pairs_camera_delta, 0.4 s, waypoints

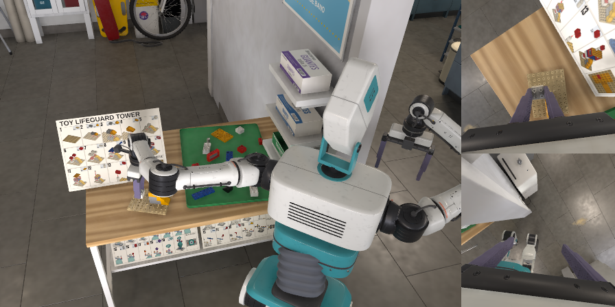R 580 56 1432, -2 77 64, 89 31 -34, 128. L -363 152 1639, -13 75 65, 15 -63 76, 30. Base. Camera 1246, 2 -77 -64

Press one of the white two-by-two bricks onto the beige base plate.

R: position x=+0 y=+0 z=+0 rotation rx=-0.1 ry=+0.0 rz=+0.0 | L: position x=-3 y=+32 z=+24 rotation rx=-0.1 ry=-0.3 rz=+0.3 grip=-10 | base forward=+0 left=+0 turn_left=+0.0
